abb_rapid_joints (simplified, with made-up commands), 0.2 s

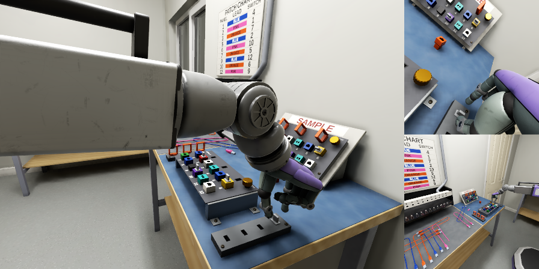R joints -13 84 125 -3 -47 5, 745 171 45, 0 0 -100, 99 16 0, 5, tips 21 29 123, 21 68 123, 5 29 74, -8 27 70, -18 29 63. Torso joints 692. Base. Camera 530 -89 285, 22 93 -29, 97 -23 2
MoveAbsJ [-13.1,83.8,125.5,-2.8,-46.8,5.2], v10, fine, tool0;
g_MoveTo 4.7;
Set_thumb [20.9,28.8,122.5];
Set_index [20.9,68.2,123.3];
Set_middle [5.2,28.8,74.1];
Set_ring [-8.0,26.5,70.2];
Set_little [-17.8,28.7,63.3];
Set_torso [691.7];
Set_base [0.0,0.0,0.0];

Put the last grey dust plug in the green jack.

MoveAbsJ [-13.1,82.8,126.1,-3.2,-45.7,5.5], v50, fine, tool0;
g_MoveTo 4.4;
Set_thumb [21.1,29.0,122.5];
Set_index [20.7,67.9,123.3];
Set_middle [5.2,29.1,74.8];
Set_ring [-8.3,26.4,69.2];
Set_little [-17.1,28.9,64.0];
